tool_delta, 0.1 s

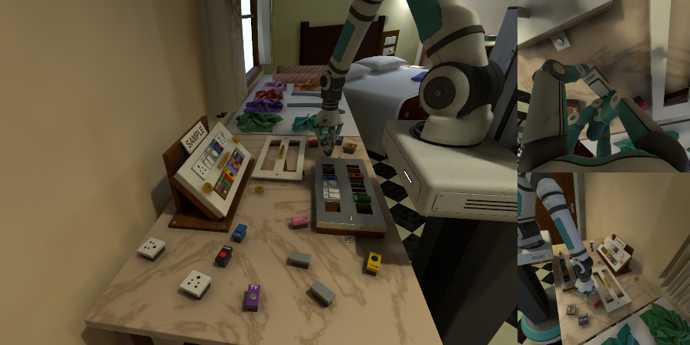R 252 465 986, 0 100 0, -12 0 99, 35, tips 0 -47 147, -20 7 91, 8 12 148, -8 13 148, 14 4 117. Base. Camera 1294, -2 51 86, 100 5 0

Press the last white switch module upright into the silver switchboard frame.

R504478475500500530485t500505499i500499502m499494497r500494497l503502495
